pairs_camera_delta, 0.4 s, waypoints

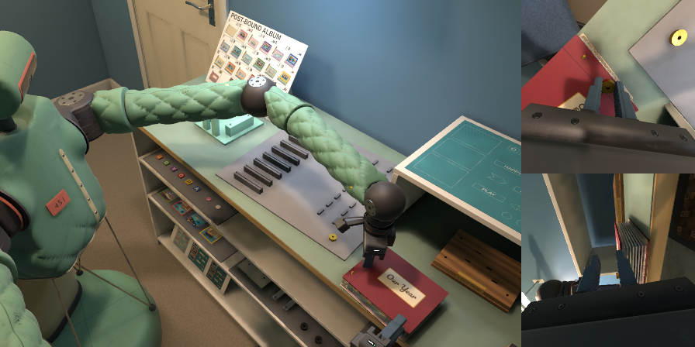R 302 333 945, 74 -45 50, 6 79 62, 26. L 267 214 1082, -1 74 68, 18 -66 73, 20. Base. Camera 1758, 1 -74 -67

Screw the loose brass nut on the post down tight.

R: position x=+0 y=+0 z=+0 grip=+1 | L: position x=+0 y=+0 z=+0 rotation rx=+0.0 ry=-1.7 rz=-1.5 grip=+12 | base forward=+0 left=+0 turn_left=+0.0
